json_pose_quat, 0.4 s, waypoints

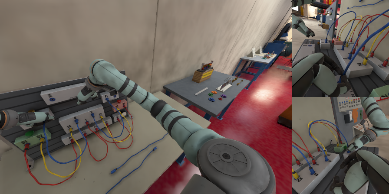R 563 -80 340, 58 -14 -81, 0 98 -18, 13, tips 14 22 91, 14 57 92, 6 37 62. L 608 109 272, 57 -3 -82, 0 100 -3, 2, tips 18 -27 91, 16 -45 89, 6 -38 52. Base. Head -38 31. Camera 101 -56 638, 64 -52 -57, -61 -79 5
{"right": {"position": [0.563, -0.080, 0.340], "rotation": [0.300, -0.028, 0.950, -0.084], "gripper": 0.013, "thumb": [0.014, 0.022, 0.091], "index": [0.014, 0.057, 0.092], "middle": [0.006, 0.037, 0.062]}, "left": {"position": [0.608, 0.109, 0.272], "rotation": [0.301, -0.003, 0.953, -0.015], "gripper": 0.002, "thumb": [0.018, -0.027, 0.091], "index": [0.016, -0.045, 0.089], "middle": [0.006, -0.038, 0.052]}, "base": [0.000, 0.000, 0.000], "head": [-0.656, 0.541]}

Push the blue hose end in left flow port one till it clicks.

{"right": {"position": [0.566, -0.080, 0.338], "rotation": [0.299, -0.028, 0.950, -0.084], "index": [0.014, 0.058, 0.092]}, "left": {"position": [0.610, 0.110, 0.271], "rotation": [0.300, -0.004, 0.954, -0.015], "gripper": 0.004, "thumb": [0.015, -0.025, 0.091], "index": [0.015, -0.054, 0.091], "middle": [0.006, -0.037, 0.061]}}
